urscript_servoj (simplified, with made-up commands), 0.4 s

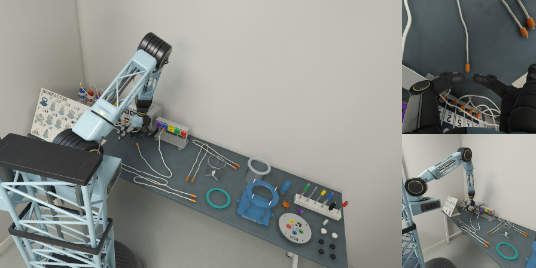R joints 25 52 25 111 -38 27 -92, 654 -36 893, -3 6 -100, -47 88 6, 15, tips 0 -20 158, 30 125 157, 0 18 160, -30 123 159. Torso joints 649. Base. Camera -588 -432 2015, 78 1 -62, 15 -97 17
servoj([0.4290, 0.9085, 0.4289, 1.9350, -0.6579, 0.4754, -1.6041])
rq_move(230)
set_thumb([0.000, -0.020, 0.158])
set_index([0.030, 0.125, 0.157])
set_middle([0.000, 0.018, 0.160])
set_ring([-0.030, 0.123, 0.159])
set_torso([0.649])
set_base([0.000, 0.000, 0.0000])

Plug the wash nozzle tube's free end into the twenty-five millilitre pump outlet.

servoj([0.4177, 0.9437, 0.4183, 1.9231, -0.6726, 0.4610, -1.6108])
set_index([0.030, 0.124, 0.157])
set_middle([0.000, 0.019, 0.160])
set_ring([-0.030, 0.125, 0.156])
set_base([0.000, 0.000, 0.0001])
